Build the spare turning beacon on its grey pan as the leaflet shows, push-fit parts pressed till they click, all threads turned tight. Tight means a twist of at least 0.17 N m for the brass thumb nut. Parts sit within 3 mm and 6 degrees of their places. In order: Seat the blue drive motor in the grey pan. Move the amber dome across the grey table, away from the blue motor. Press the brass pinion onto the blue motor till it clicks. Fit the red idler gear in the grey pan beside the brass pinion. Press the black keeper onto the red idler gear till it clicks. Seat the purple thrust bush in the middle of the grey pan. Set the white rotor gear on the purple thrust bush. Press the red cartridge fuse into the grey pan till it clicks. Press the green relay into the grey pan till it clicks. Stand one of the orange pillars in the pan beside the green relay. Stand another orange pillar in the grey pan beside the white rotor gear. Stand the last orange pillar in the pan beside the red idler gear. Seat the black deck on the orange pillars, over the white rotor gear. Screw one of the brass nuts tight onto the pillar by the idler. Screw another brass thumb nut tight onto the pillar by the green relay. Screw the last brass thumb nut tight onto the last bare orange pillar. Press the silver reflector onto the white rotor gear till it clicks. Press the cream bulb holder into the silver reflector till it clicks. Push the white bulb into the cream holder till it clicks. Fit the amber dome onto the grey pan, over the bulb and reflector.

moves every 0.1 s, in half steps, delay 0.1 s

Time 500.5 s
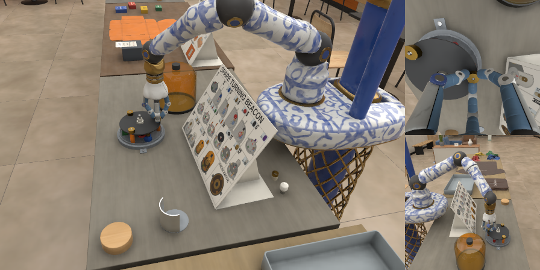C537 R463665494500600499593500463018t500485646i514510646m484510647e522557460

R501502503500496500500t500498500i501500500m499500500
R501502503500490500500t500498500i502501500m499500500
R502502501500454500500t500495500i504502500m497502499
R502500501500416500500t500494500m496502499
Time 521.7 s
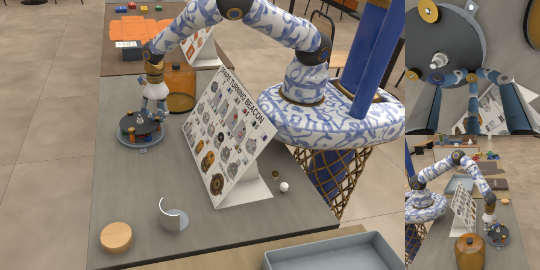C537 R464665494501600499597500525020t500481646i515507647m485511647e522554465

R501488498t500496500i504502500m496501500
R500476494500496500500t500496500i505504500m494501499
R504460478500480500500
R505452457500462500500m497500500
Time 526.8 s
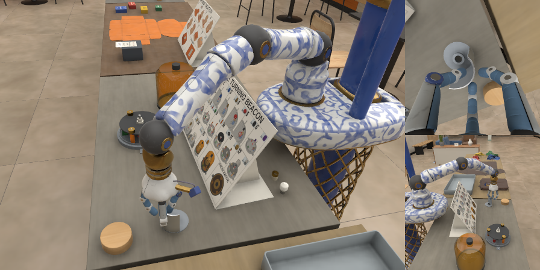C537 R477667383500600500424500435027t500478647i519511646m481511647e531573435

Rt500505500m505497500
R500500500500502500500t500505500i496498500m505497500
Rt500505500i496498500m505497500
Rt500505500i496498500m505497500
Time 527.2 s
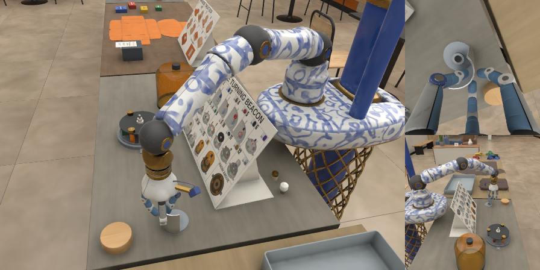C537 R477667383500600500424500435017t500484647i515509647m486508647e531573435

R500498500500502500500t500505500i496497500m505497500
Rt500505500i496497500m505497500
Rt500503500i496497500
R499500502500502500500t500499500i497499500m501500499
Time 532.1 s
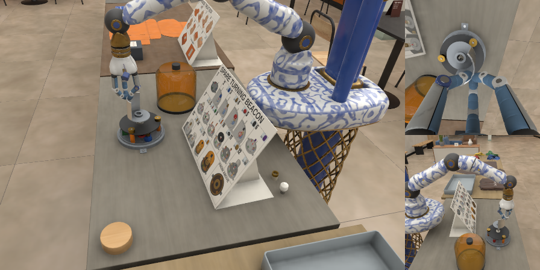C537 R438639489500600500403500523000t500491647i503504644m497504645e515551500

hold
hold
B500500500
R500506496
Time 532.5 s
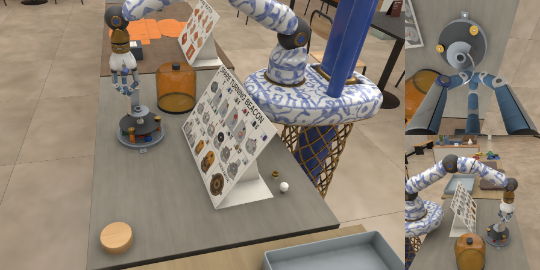C537 R437639494500600500403500523000t500491647i503504644m497504645e514551505

R500512496
R502510490
R502506490
hold
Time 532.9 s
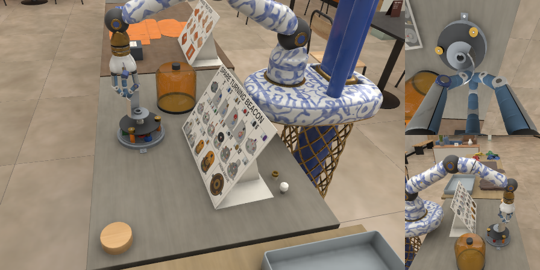C537 R437641493500600500403500523000t500491647i503504644m497504645e513552505

hold
R500500500
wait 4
R500502500501500498500
R500506500500500496500
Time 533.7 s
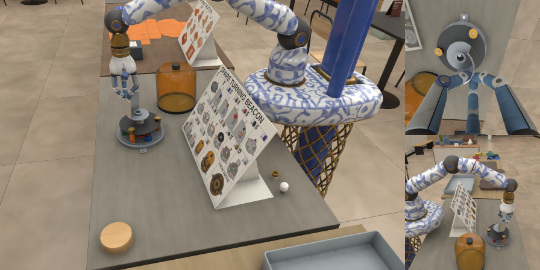C537 R437641493500600500403500523000t500491647i503504644m497504645e513553504

R497510501498498493500
R497510501498498493500
R497508501498498495500
R497510501498498495500
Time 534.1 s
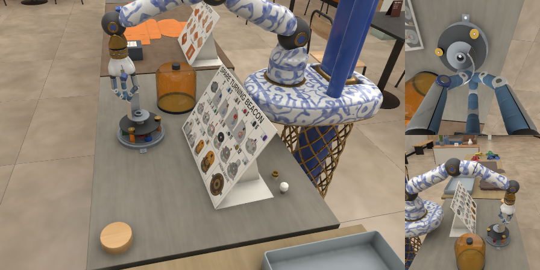C537 R437643493504600499403504522000t500491647i503504644m497504645e511556505

R497510501500498496500
R500510500
R500508500
R500506500
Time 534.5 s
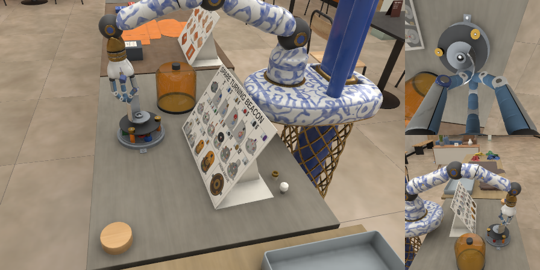C537 R436645493507600499402507521000t500491647i503504644m497504645e509560505

R500504500
R500504500
R500504500
R500506500
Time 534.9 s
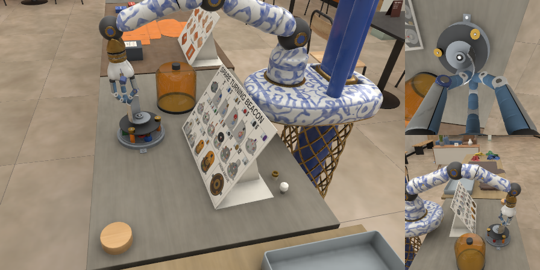C537 R436646493507600499402507521000t500491646i503504643m497504645e509560505

R500506500
R502508501
R502508501
R500506500
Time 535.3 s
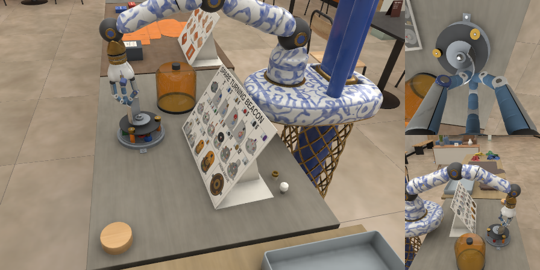C537 R436648493507600499402507521000t500491647i503504643m497504645e509561505

R500504500
R500504500
R500504500
R500506500
hold
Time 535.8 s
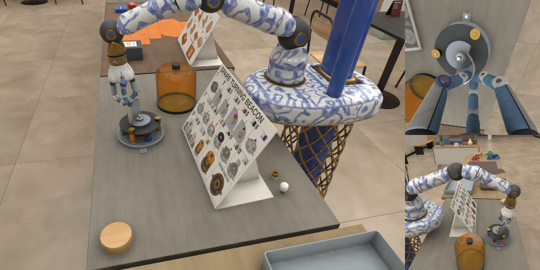C537 R436649493507600499402507521000t500491646i503504643m497504645e508561505

R500500500
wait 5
Rt500515491i488491491m514490489
Rt500507497i495496497m507495496
R500500500500498500500t500499500i500500501m499500500
Ri501500500m499500500
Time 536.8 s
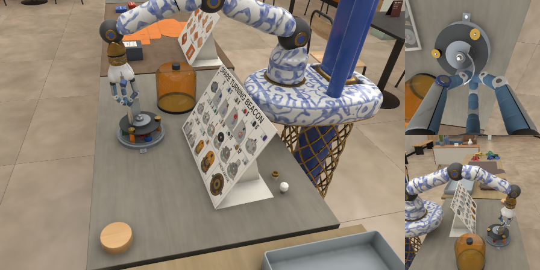C537 R436649493507600499402507521000t500490647i504504644m497504645e508561505

Rt500499500i502501500m498501500
R502502501498498499500t500499500m498501500
Rt500497499i505502500m495502500
Rt500493499i507503501m492503500
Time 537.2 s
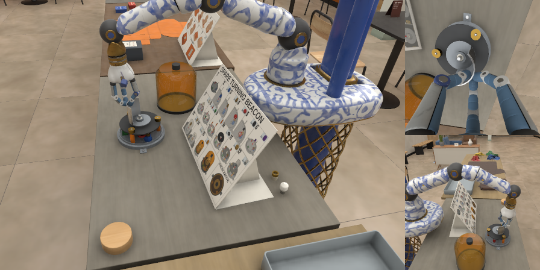C537 R437649493508600498402508519003t500488647i506506644m493506646e508562505

Rt500495500i508502502m492503501
R500496500500498500500i506502502
R500488500501500503500i504501501m497501501
R502478501500500504500i502501501
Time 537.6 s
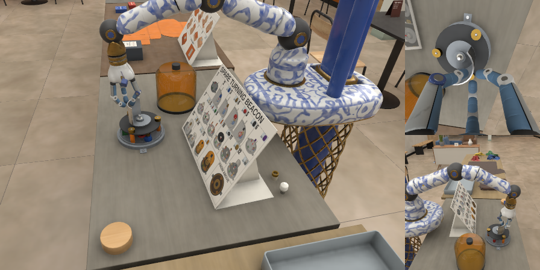C537 R436649493507600498402508518017t500482647i514508646m486509646e508561506

R507472498503488510500
R510472497504476517500
R514478497507468522500
R517484496508462524500
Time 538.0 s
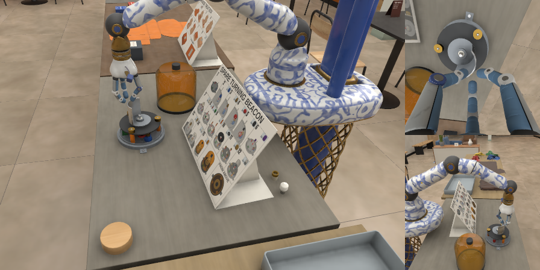C537 R438643492498600501400498507019t500482647i515509647m485509646e513553505

R517486496510460525500
R517488496512460526500
R517488496514460525500
R517490496516460525500
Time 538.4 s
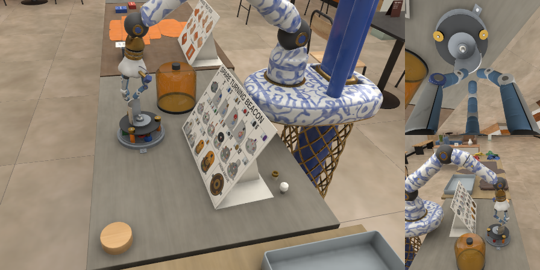C537 R441641492478597505405480477019t500482647i515509647m485509646e522540503

R516494497519462524500
R516500497521462523500
R514510497523464524500
R514522497523466524500
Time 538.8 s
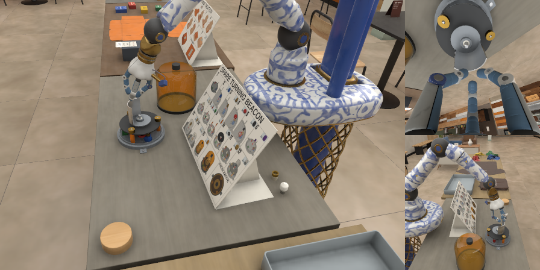C537 R443640491459591510421470447019t500482647i515509647m485509646e531533499

R514544497525470520500
R514562497522474517500
R508560496515484512500
R504546501506492507500
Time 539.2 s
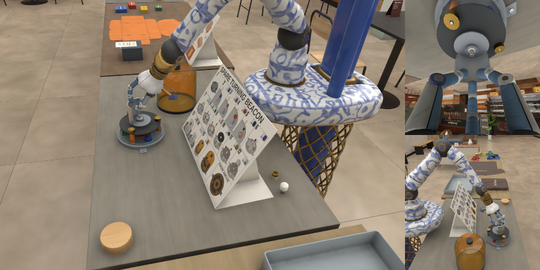C537 R446650490445582513439470427019t500482647i515509647m485509646e535537484

R501530503
R499516502502500501500
R500506500
R500502500
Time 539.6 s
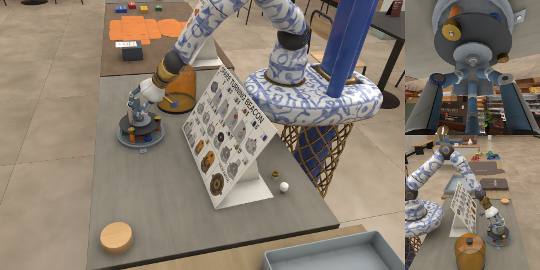C537 R446656490443581513441471425019t500482647i515509647m485509646e535543477

hold
R500500500
hold
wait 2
R500502500
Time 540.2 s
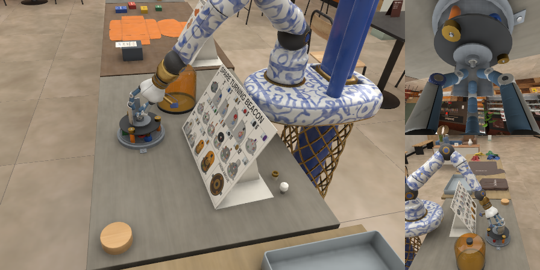C537 R446656490443581513441471425019t500482647i515509647m485509646e535544476

R503504499
R503508499
R503508499
R503508499
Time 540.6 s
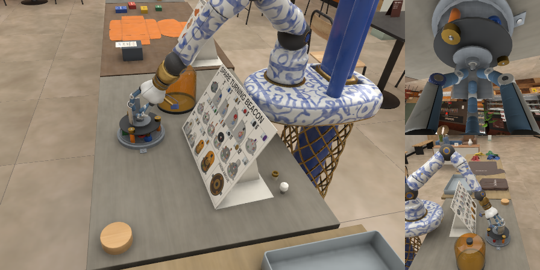C537 R446657490443581513441471425019t500482647i515509647m485509646e535545475

R503508499
R500508500
R500506500
R500504500
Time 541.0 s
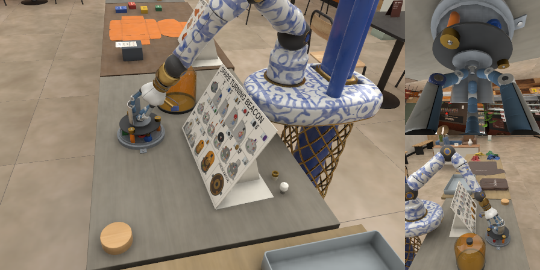C537 R447659490443581513441471425019t500482647i515509647m485509646e535546474

R500504500
R500504500
R500504500
R500506500
hold
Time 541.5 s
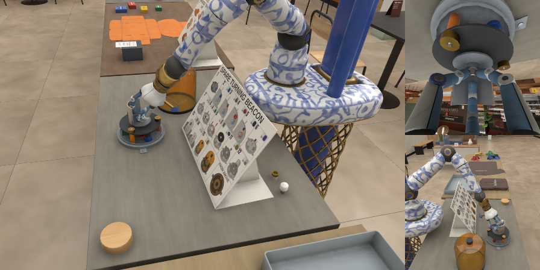C537 R447660490443581514441471425018t500484646i515509647m485509646e534547474

R498508499t500498501
R498510499i500499500
Rt500497501
R499512497
R499514497t500496502i501498500
R499514497t500495502
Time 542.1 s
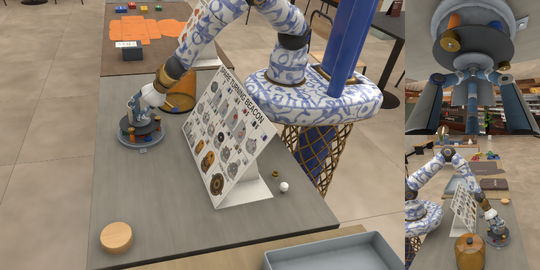C537 R447660490443581514441471425017t500485645i514510646m485509646e534547473

R499516497t500494503i503498501
R499518497
Rt500493504
R499520497t500492504
R499522497t500491504i504498501
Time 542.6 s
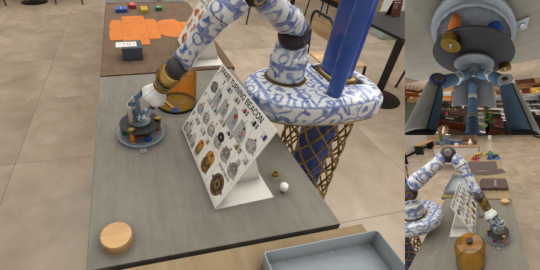C537 R447660490443581514441471425015t500486645i513509646m485509646e534548473

R497524497t500490505i505498502
R497524497
R497526497t500489505i506497502
Rt500488505i507497502
hold
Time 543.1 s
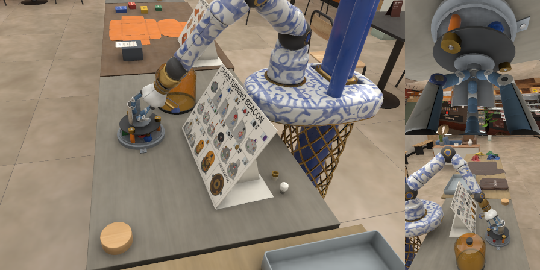C537 R447660490442581514441471425015t500486645i513510646m485509646e534548472

Rt500487506i508497502
Rt500486506i509496503
Rt500485506
R497514497t500478506i515499503m495503501
R497490497t500473505i519501502m493504500
R501462496t500473504i520504502
R510434495501498498500t500493500i516505502m496502500
